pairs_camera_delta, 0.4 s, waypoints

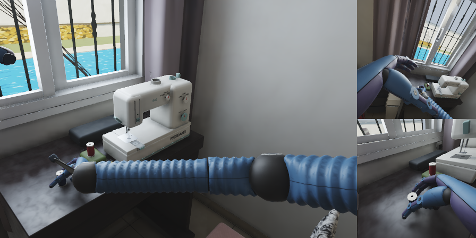R -404 200 849, -80 44 40, 20 -43 88, 59, tips 15 5 144, 24 78 142, 7 78 142, -8 31 70. L -225 -81 254, 32 8 94, 89 31 -33, 116, tips 15 27 139, 23 -111 142, 6 -111 142, -11 -111 137. Camera 623, 7 -89 -45

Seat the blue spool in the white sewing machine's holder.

R: position x=+0 y=+0 z=+2 grip=-13 thumb thumb_x=+0 thumb_y=+7 thumb_z=+0 index index_x=+0 index_y=-7 index_z=-1 middle middle_x=+0 middle_y=-6 middle_z=+0 ring ring_x=+0 ring_y=+0 ring_z=+0 | L: position x=+0 y=+0 z=+0 rotation rx=+0.0 ry=+0.0 rz=+0.1
